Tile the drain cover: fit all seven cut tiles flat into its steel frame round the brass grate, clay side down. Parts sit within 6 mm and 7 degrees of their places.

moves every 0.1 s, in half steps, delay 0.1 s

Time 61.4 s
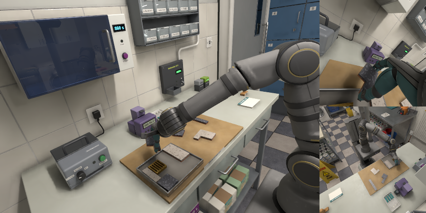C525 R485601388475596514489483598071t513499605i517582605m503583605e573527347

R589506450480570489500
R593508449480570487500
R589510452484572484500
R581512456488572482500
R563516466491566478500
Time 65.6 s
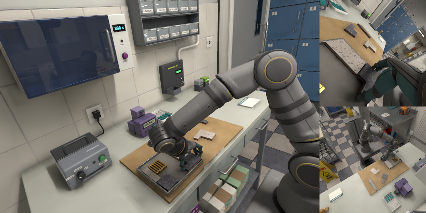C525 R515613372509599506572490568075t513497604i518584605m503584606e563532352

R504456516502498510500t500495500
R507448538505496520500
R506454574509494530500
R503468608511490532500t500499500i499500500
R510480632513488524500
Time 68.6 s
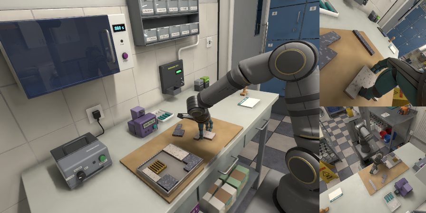C525 R539617418500600500560500580058t513506605i518575605m503577605e578528355

Rt500510500i500491500m500492500
Rt500511500i500488500m500488500
Rt500511500i500489500m500488500
Rt500502500i500499500m500501500
Rt501511498i500495499m500500499
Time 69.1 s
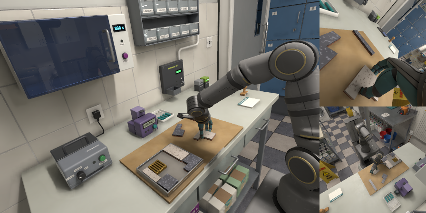C525 R539617418500600500560500580046t513509605i518568606m503568606e578528355

Rt501520497i500491499m501497499
Rt501521496i500487498m501494499
Rt501521496i500485498m500492499
hold
hold
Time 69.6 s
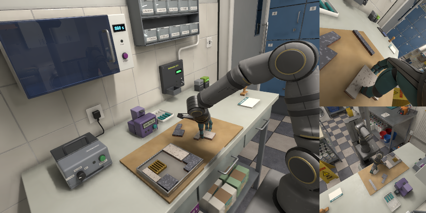C525 R539617418500600500560500580045t513511604i518568605m503569605e578528355

R500480502t502521496
R498460500
R486438494508502506500
R466428487516502514500
R427436472523504521500
R399454453523508525500
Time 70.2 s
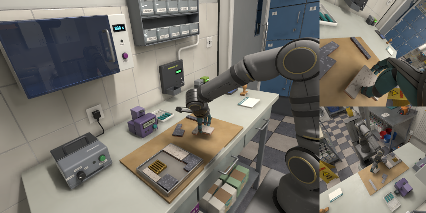C525 R537608418496600505561498579045t513511604i518568605m503569605e580526349

R390474427517510524500
R401484405509508520500
R423492384500508514500
R440498372490508508500
R450506367482508503500
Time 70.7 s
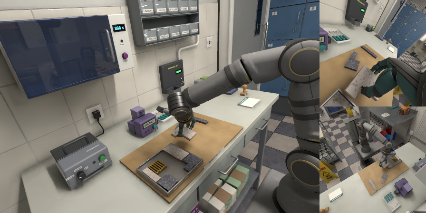C525 R514601400481597517566500575045t513511604i518568605m503569605e576526346

R452512369474508497500
R455520383468506489500e451522535
R461526403466504483500
R474532437472504485500
R485534462480502489500
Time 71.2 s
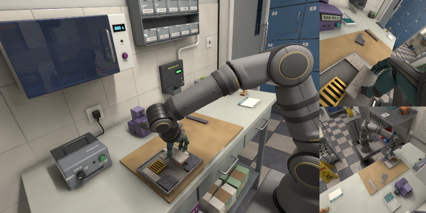C525 R502604371485599500571511570045t513511604i518568605m503569605e567530350

R494524486
R498512496
hold
hold
R502498502
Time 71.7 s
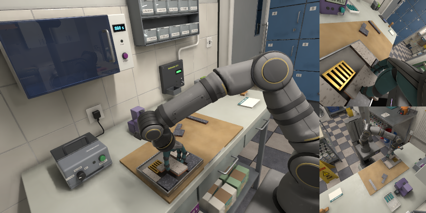C525 R500609365490599491572513568045t513511604i518568605m503569605e562533353

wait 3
R502508502498500500500
R502516502
R502520504
R500520502
hold
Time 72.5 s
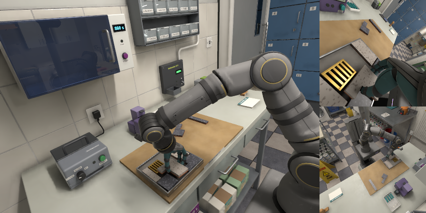C525 R501612366490599490572514568045t513511604i518568605m503569605e561533354

R500506500
hold
hold
Rt503521496i499485497
hold
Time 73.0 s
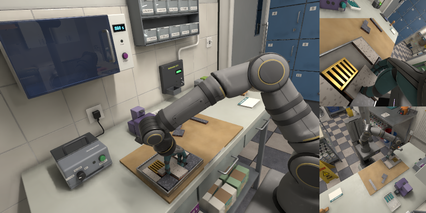C525 R500614365490599490572514568045t513511604i518568605m503569605e561534354

hold
hold
hold
Rt500511499i499492500m500496500
R502496502t499500500i500500501m500500501
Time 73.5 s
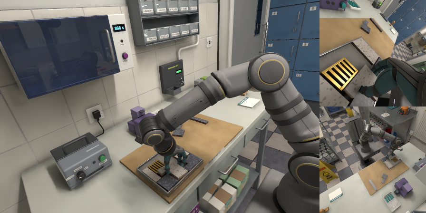C525 R500613365490599490572514568045t514511605i518568605m503568605e561534354

Rt500499500i500501500m500501500
R502492502t500499500i500501500m500501500
R500484500t500498500i500502499m500502499
R500472504502500502500t500496500i500503500m500503500
R501460520508500506500t499495500i500504500m500505500
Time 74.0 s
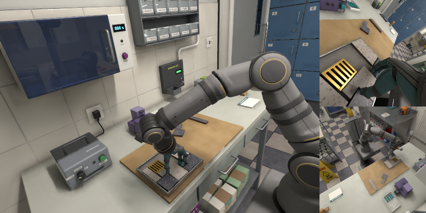C525 R501611366490599490572514568050t514508605i517571605m503571606e561533354

R499454542516502512500m500503500
R500460578526502517500
R503472608533502519500
R510482628530502515500
R518488638526502511500t499500500
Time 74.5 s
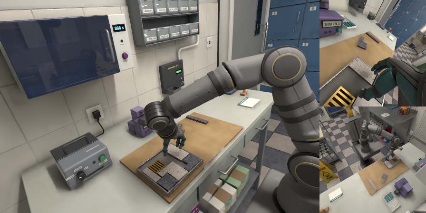C525 R500603382479598508571510569057t513504605i517574605m503574606e566530351

R526492639522500505500e517502522
R536494639518500501500e515506528
R544498635514500498500
R552500633512500496500
R560504630510500494500
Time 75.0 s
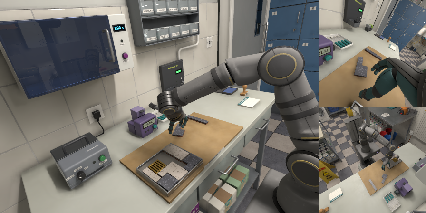C525 R508601414477595522572501570058t513504605i517574605m503574606e570531355

R568506626510502492500
R573508622508502492500
R579512616506500492500
R579516604506500492500e517514536
R575518590506500492500e517514534
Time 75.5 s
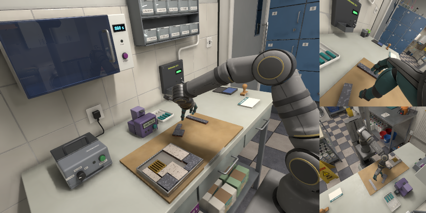C525 R527604445484595528572491569058t513504605i517574605m503574606e573534365

R562516568
R547514549
R527510527502500498500
hold
hold
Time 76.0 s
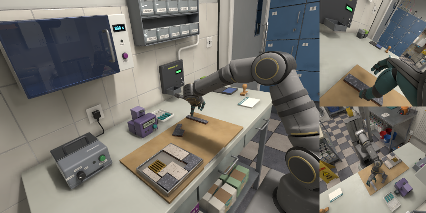C525 R537607455487595530571488569058t513504605i517574605m503574606e575536368

hold
hold
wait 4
R498506500490500496500t500505500i500495500m500494500
R498512502480500491500t500510500i500489500m500489500
R498520504468500487500t500501500i500499500m501500500
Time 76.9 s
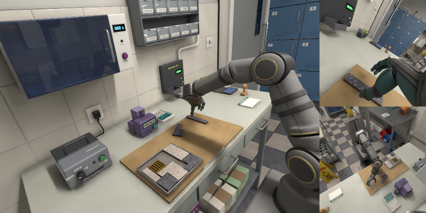C525 R537608455489596527571489569052t513507605i517571605m503571606e575536369

R498524506462500485500t500508499i500495499m501498499
R498526506466500485500t500503500i500496500m500496500
R498528504474500489500t500504500m500495500
R498530502484500492500i500499500m500499500
R500530502t501510498i500494499m500498499
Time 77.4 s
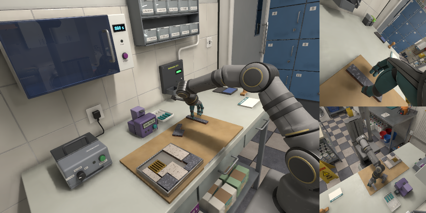C525 R536614455499600502571499571038t513514605i517564605m504565605e572544378

R500522500t500501500i500499500m500498500
Rt500504500i500497500m500497500
Rt500497500i500502500m500499500
Rt500498500
hold
Rt500502500i500498500m500498500
Rt500508500i500492500m500492500
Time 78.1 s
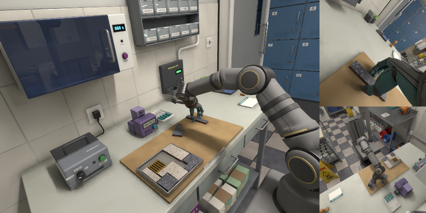C525 R536617455500600500571500571034t513516604i517563605m504563605e571547379

Rt500511500i500489500m500489500
Rt500511500i500489500m500488500
Rt500500499i500501500m500501500
Rt500506498i500499499m500501499
Rt501512496i500496498m500499498
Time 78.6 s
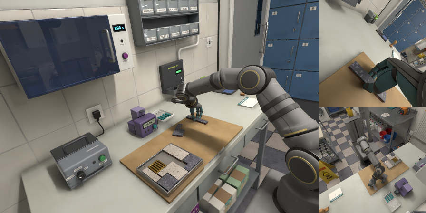C525 R536617455500600500571500571022t513521605i518555606m503555606e571547379

Rt501512497i500493498m500497498
Rt501512497i500491498m500494498
hold
Rt501512497
hold
hold
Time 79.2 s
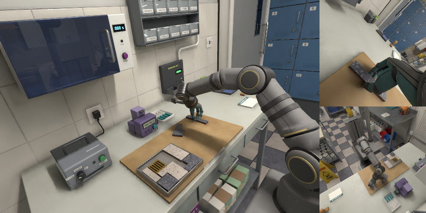C525 R536617455500600500571500571019t513523604i518555605m503555605e571547379

R500480502
R498458500502498500500
R486438488510492504500
R467432473518482507500e519454457
R439442450528466513500
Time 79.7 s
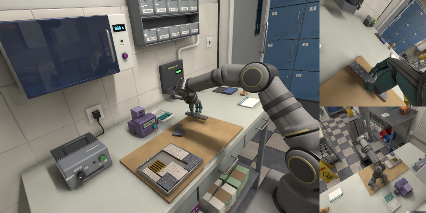C525 R535610454499600504568498573020t513523604i518555605m503555605e571544377

R416460430536452515500
R399476411534440513500
R395482399528436511500
R397488393522432505500
R399492387516432502500
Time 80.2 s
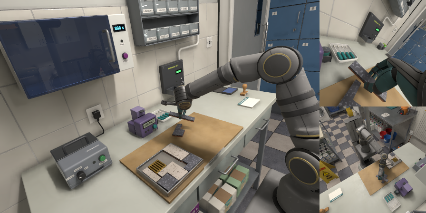C525 R513601437482595525533482593020t513523604i518555605m503555605e574531361

R401496385512432496500
R405500383506430490500
R413504380502430484500e501494482
R421508378495430478500
R437512376491432474500
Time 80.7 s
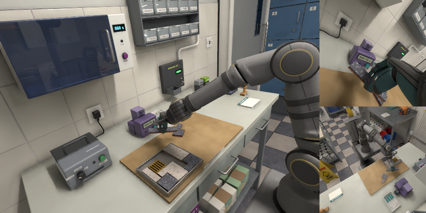C525 R490601409476595519477476594019t513523604i518555605m503555605e575527351

R451514377485436468500
R465518395483446464500
R474522419481458465500
R482530446483472472500
R489532468487482480500
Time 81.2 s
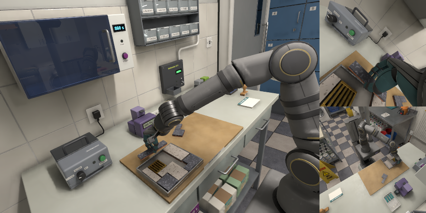C525 R481606383497600501435498576020t513523604i518555605m503555605e573528352

R496524486
R500510496496496496500
hold
hold
hold
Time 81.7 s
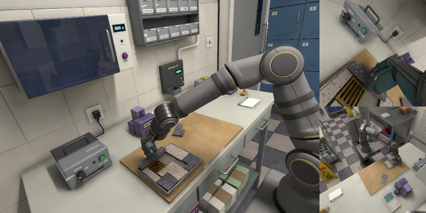C525 R480610380504600496431505572019t513523604i518555605m503555605e570531357

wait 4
R502498504
hold
hold
hold
R498506502500502500500
R498510504500504500500
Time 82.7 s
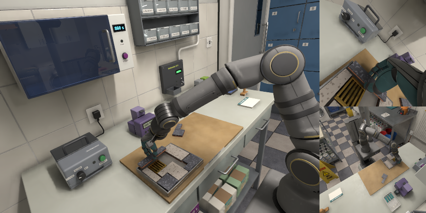C525 R480610381503600496431505572019t513523604i518555605m503555605e570531357

R498514504
R500512502
hold
R500502502
hold
